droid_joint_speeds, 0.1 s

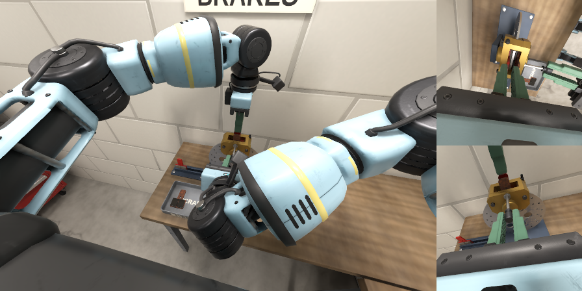R joints 129 -3 -113 122 34 -107 129, 459 38 213, 94 0 -34, 0 -100 0, 14. L joints 130 11 -93 72 103 -95 -30, 556 37 263, 0 1 -100, -100 1 0, 9. Torso joints 423. Base. Head 13 44. Camera 186 18 535, 70 16 -69, 22 -98 0

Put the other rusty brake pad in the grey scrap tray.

[0.01, 0.00, 0.00, -0.01, 0.00, 0.01, -0.01, 1.00, 0.01, 0.09, 0.03, 0.25, 0.00, 0.01, 0.16, 0.91, -0.002, 0.000, 0.000, 0.00, 0.00, 0.00]
